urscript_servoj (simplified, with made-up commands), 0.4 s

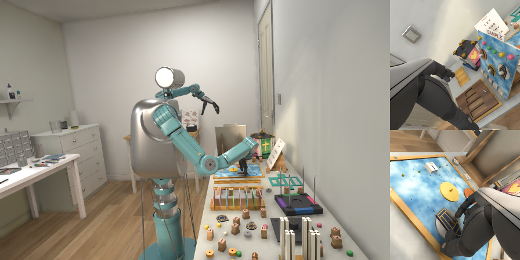R joints 39 12 -29 84 58 -87 -58, 476 -66 12, 0 0 -100, 0 100 0, 19, tips 17 23 107, 17 68 108, 6 44 65. L joints 61 113 -32 129 105 -62 17, 360 400 333, 0 0 -100, -99 17 0, 96, tips 15 12 123, 21 -106 124, 4 -106 125. Torso joints 296. Base. Camera 157 -1327 507, 4 98 -17, 99 -6 -8
right: servoj([0.6827, 0.2161, -0.5140, 1.4717, 1.0115, -1.5186, -1.0070])
right: rq_move(205)
right: set_thumb([0.017, 0.023, 0.107])
right: set_index([0.017, 0.068, 0.108])
right: set_middle([0.006, 0.044, 0.065])
left: servoj([1.0567, 1.9753, -0.5664, 2.2507, 1.8342, -1.0899, 0.2920])
left: rq_move(0)
left: set_thumb([0.015, 0.012, 0.123])
left: set_index([0.021, -0.106, 0.124])
left: set_middle([0.004, -0.106, 0.125])
set_torso([0.296])
set_base([0.000, 0.000, 0.0000])

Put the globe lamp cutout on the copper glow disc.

right: servoj([0.7239, 0.2238, -0.5007, 1.5499, 1.0352, -1.5958, -0.9262])
right: rq_move(187)
right: set_thumb([0.016, 0.019, 0.107])
right: set_index([0.017, 0.075, 0.107])
right: set_middle([0.006, 0.043, 0.073])
